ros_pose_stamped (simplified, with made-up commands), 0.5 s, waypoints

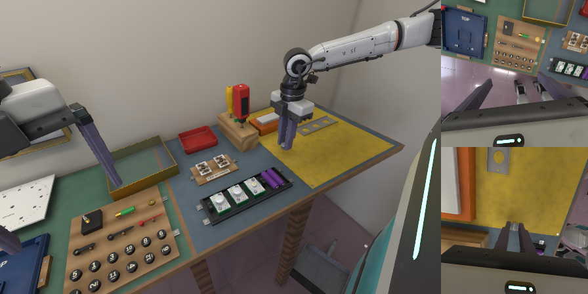R 401 -390 49, 0 0 -100, -93 37 0, 23. L 478 156 243, 0 0 -100, 0 -100 0, 128. Base. Camera 179 126 474, 56 -55 -62, -74 -66 -9
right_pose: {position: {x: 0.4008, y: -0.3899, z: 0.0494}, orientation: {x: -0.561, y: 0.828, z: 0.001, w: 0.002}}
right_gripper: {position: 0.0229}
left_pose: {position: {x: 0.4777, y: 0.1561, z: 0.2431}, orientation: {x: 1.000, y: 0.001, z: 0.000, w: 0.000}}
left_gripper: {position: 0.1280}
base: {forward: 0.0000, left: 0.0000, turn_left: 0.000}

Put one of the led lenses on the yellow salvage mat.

right_pose: {position: {x: 0.4004, y: -0.3897, z: 0.0209}, orientation: {x: -0.557, y: 0.830, z: 0.001, w: 0.001}}
right_gripper: {position: 0.0379}
left_pose: {position: {x: 0.4779, y: 0.1562, z: 0.2433}, orientation: {x: 1.000, y: 0.001, z: 0.000, w: 0.000}}
